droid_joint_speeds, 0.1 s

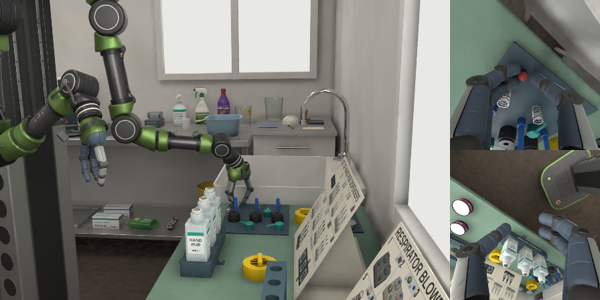R joints -13 -12 140 -23 -94 -151, 391 -195 283, 0 0 -100, -91 42 0, 41, tips 0 -30 145, 12 29 147, -12 28 146. L joints 36 0 84 -18 -46 -152, 425 497 25, 1 0 -100, 57 82 1, 14, tips 0 16 146, 12 -15 146, -12 -15 147. Torso joints 759. Base. Camera 1266 -1051 592, -49 85 -20, 87 50 -2

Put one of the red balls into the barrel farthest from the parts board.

[0.00, 0.00, 0.00, 0.00, 0.00, 0.00, 0.67, 0.000, 0.000, 0.000, 0.000, 0.000, 0.000, 0.000, 0.000, 0.000, 0.00, 0.00, 0.00, 0.00, 0.00, 0.00, 0.96, 0.000, 0.000, 0.000, 0.000, 0.000, 0.000, 0.000, 0.000, 0.000, 0.000, 0.000, 0.000, 0.00]
